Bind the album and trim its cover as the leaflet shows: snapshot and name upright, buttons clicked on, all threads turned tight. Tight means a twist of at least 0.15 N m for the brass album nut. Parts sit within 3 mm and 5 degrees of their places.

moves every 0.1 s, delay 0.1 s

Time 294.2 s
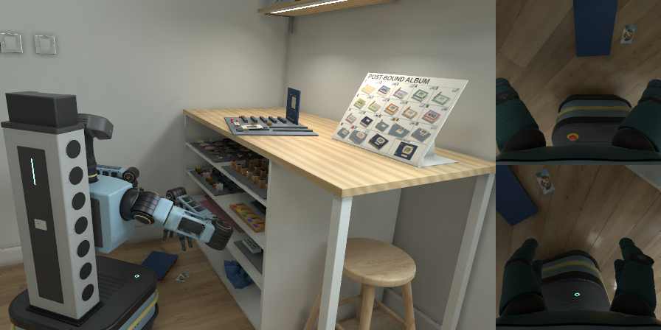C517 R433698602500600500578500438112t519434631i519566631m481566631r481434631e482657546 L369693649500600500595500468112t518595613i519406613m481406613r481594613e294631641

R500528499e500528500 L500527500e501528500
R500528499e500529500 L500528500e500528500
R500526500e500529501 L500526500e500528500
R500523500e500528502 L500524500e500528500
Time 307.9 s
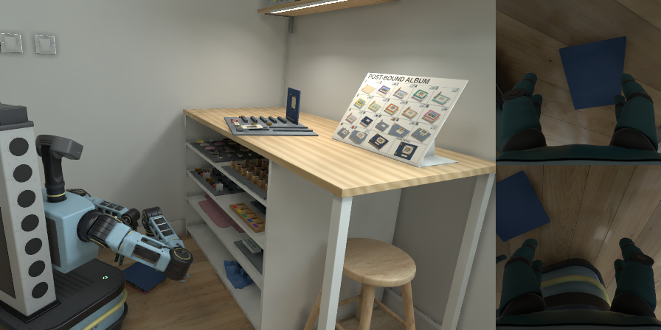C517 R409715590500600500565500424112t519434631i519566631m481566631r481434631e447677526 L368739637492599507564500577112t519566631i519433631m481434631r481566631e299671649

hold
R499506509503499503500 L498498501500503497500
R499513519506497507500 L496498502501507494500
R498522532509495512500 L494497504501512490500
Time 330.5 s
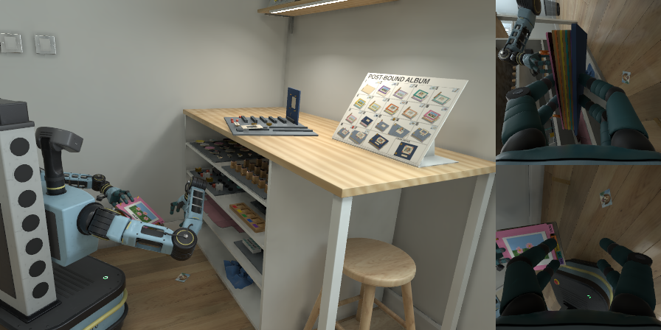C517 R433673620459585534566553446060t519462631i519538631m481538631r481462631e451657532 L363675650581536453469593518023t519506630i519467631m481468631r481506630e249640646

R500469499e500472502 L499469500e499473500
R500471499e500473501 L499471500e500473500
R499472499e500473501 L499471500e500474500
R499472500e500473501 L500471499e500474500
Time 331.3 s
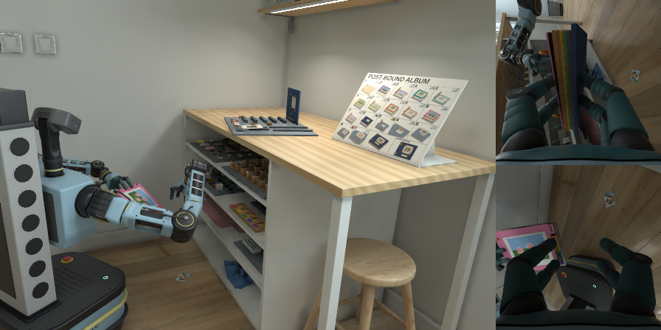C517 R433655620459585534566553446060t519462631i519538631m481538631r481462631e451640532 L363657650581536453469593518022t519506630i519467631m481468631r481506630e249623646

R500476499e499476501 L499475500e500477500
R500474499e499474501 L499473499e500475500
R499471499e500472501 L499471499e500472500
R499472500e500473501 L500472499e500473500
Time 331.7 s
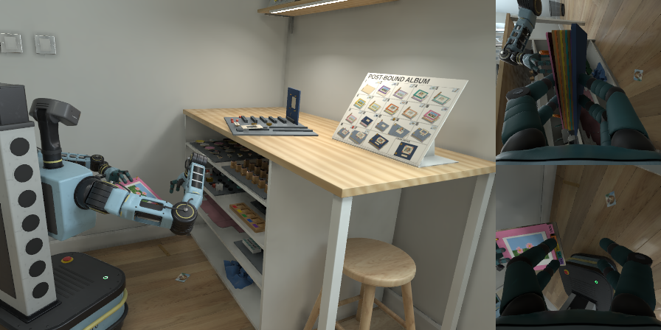C517 R433648620459585534566553446060t519462631i519538631m481538631r481462631e451634532 L363651650581536453469593518022t519506630i519467631m481468631r481506630e249617646

R499473500e500474501 L500472500e500474500
R500474500e500474501 L500473500e500475500
R500473499e500474501 L499472500e500475500
R500472499e500474501 L499472499e500475500
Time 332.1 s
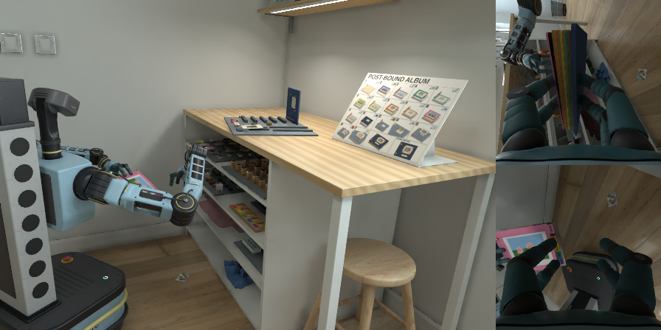C517 R433638620459585534566553446060t519462631i519538631m481538631r481462631e451623532 L363641650581536453469593518022t519506630i519467631m481468631r481506630e249606646

R500474499e500475501 L499473499e500475500
R499474499e500475502 L500473499e500476500
R499476499e500476501 L500475500e500477500
R499476499e499476501 L500476500e500478500
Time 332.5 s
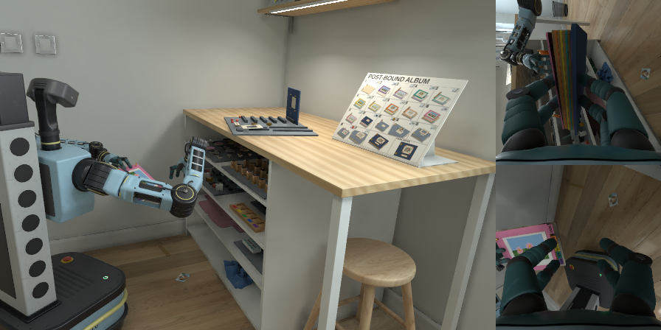C517 R433630620459585534566553446060t519462631i519538631m481538631r481462631e451615532 L363632650581536453469593518022t519506630i519467631m481468631r481506630e249598646

R500474499e499474501 L499474499e500475500
R500471500e500472502 L499471499e500472500
R500472500e500473502 L499471499e500473500
R500473499e500474501 L500472500e500475500
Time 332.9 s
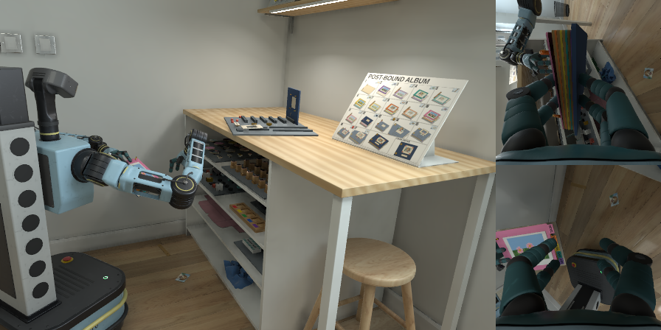C517 R433622620459585534566553446060t519462631i519538631m481538631r481462631e451606532 L363624650581536453469593518022t519506630i519467631m481468631r481506630e249590646

R499473499e500474501 L500472500e500475500
R499473499e500474501 L500472499e500475500
R499473499e500474502 L499473499t500474483m500544479r500466475e500475500
R500474499e500475501 L499474499e500476500
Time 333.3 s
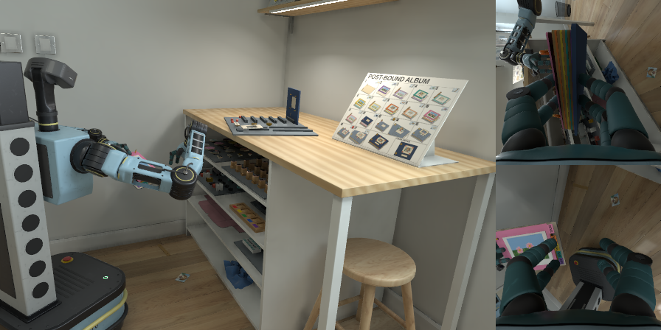C517 R433613620459585534566553446060t519462631i519538631m481538631r481462631e451598532 L363616650581536453469593518022t519506630i519467631m481468631r481506630e249582646

R500475499e500476501 L499475500e500476500
R500476500e500476501 L500475500e500477500
R499476500e500476502 L500474499e500477500
R499476499e499477502 L500475499e500477500
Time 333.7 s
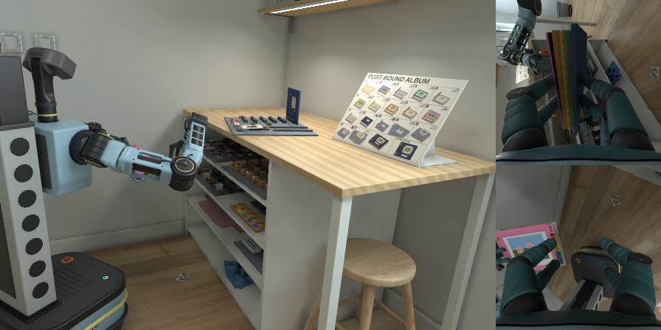C517 R433607620459585534566553446060t519462631i519538631m481538631r481462631e451592532 L363609650581536453469593518022t519506630i519467631m481468631r481506630e249576646

R499473499e499474501 L499473499e500475500
R500471499e500472501 L499471499e500472500
R500471499e500472502 L499471499e500473500
R500473499e500473501 L499471499e500474500
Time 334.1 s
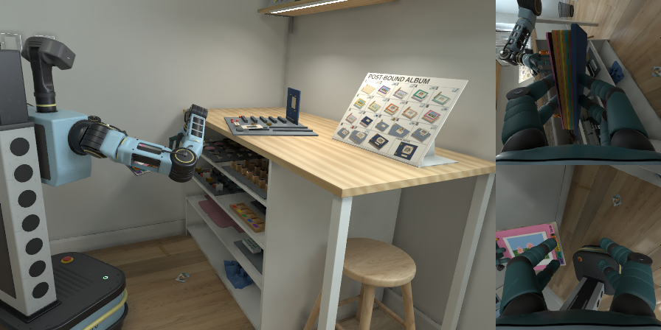C517 R433597620459585534566553446060t519462631i519538631m481538631r481462631e451582532 L363600650581536453469593518022t519506630i519467631m481468631r481506630e249565646

R499473499e500473502 L500472500e500474500
R499473499e500474502 L500472500e500474500
R499475499e500475501 L500474499e501476500
R500478499e499476500 L499477499e500477500
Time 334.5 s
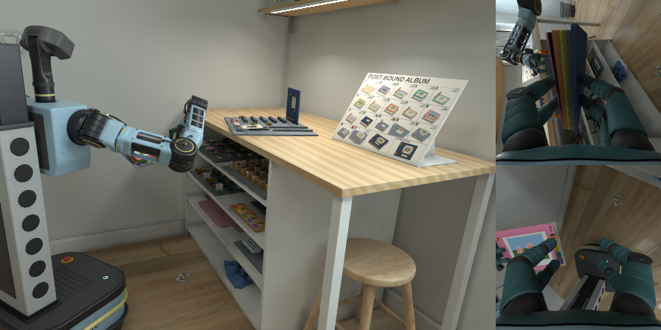C517 R433590620459585534566553446060t519462631i519538631m481538631r481462631e451575532 L363592650581536453469593518022t519506630i519467631m481468631r481506630e249559646

R500482499e499479500 L499482499e501480500
R500487499e499484500 L499486499e500485501
R499492499e500490501
hold
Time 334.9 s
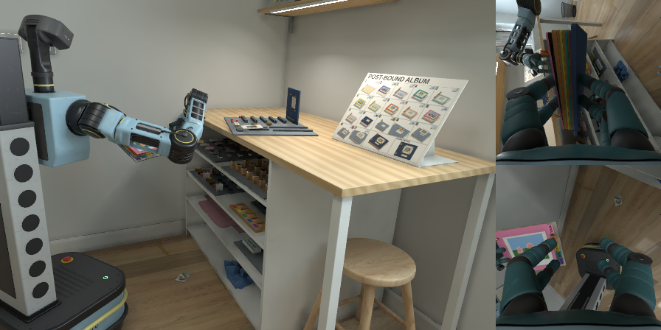C517 R433584620459585534566553446060t519462631i519538631m481538631r481462631e451568531 L363586650581536453469593518022t519506630i519467631m481468631r481506630e249551646

hold
hold
hold
R500498499 L499497500
R500496499e500497502 L499495500e500497500
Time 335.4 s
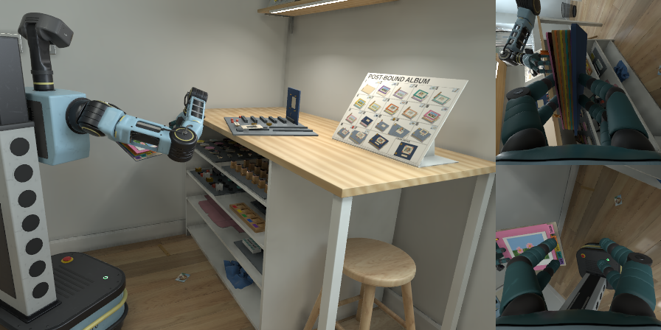C517 R433583620459585534566553446060t519462631i519538631m481538631r481462631e451567531 L363586650581536453469593518022t519506630i519467631m481468631r481506630e249551646

R500491499e500493502 L500491500e500492500
R499485499e500487502 L500485499e500486500
R499479499e500481503 L500478499e500481500
R499473499e500477504 L499472499e500477500
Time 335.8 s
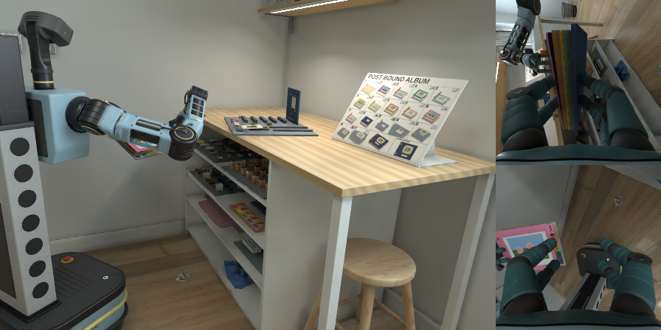C517 R433581620459585534566553446060t519462631i519538631m481538631r481462631e451565531 L363584650581536454469593518022t519506630i519467631m481468631r481506630e249549646

R499470499e500475504 L499469499e499475500
R499472499e500475503 L499471499e500476500
R499473499e500475503 L499472499e500476500
R500475499e500476502 L499474499e500477500
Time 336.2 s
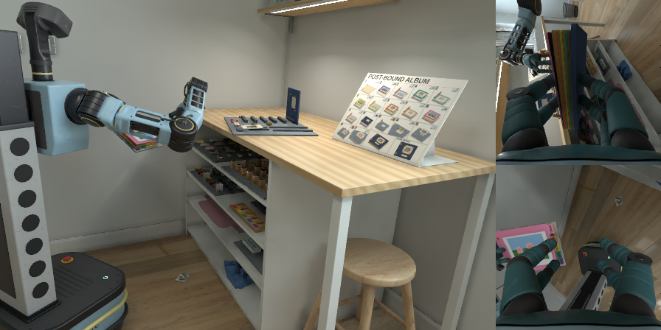C517 R433572620459585534566553446060t519462631i519538631m481538631r481462631e451558532 L363575650581536453469593518022t519506630i519467631m481468631r481506630e249541646

R500475499e500476502 L499475499e500477500
R500476499e499476502 L500475499e500478500
R499474499e499474502 L500473499e501475500
R499472499e499472502 L500471499e501473500
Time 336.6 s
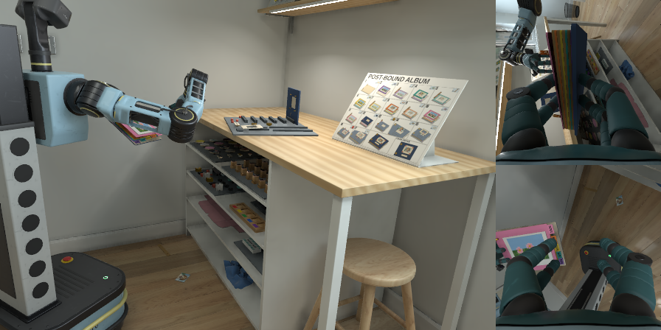C517 R433565620459585534566553446060t519462631i519538631m481538631r481462631e451550532 L363567650581536453469593518022t519506630i519467631m481468631r481506630e249534646

R499468499e500470502 L499468500e500470500
R499469499e500471502 L499469499e500471500
R499471499e500472502 L499470499e500472500
R499472499e500472502 L499471499e500473500
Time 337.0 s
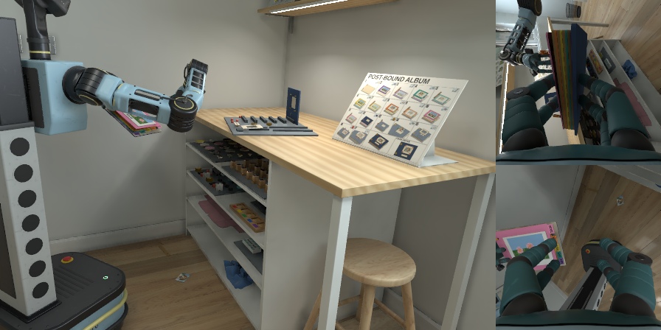C517 R433554620459585534566553446060t519462631i519538631m481538631r481462631e451539532 L363557650581536453469593518022t519506630i519467631m481468631r481506630e249522646

R499473499e500473502 L499472499e501474500
R500472499e500473502 L499472499e500474500
R500472499e500473502 L499472499e501474500
R500472499e500473502 L500472499e501474500
